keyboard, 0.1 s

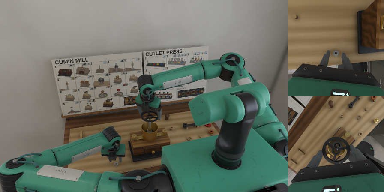R 32 688 880, 11 97 23, 90 0 -43, 93. L -142 882 759, 1 97 25, 100 0 -3, 40. Camera 932, 0 55 84, 100 0 0

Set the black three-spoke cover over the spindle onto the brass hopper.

R> f4 s1 x10
